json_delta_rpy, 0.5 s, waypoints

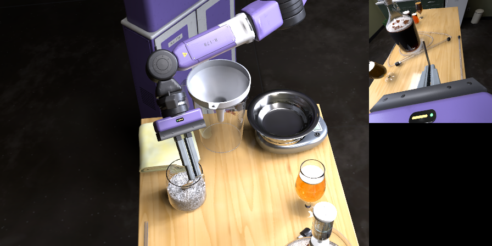R 516 -768 178, 65 -35 -67, -44 -90 4, 5. Camera 1119 -1320 1217, -51 46 -73, 73 68 -8

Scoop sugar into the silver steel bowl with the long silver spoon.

{"arm": {"position": {"x": -12.6, "y": 4.7, "z": -30.0}, "rotation": {"roll": 2.1, "pitch": 3.6, "yaw": 0.3}, "grip": 0.00}}
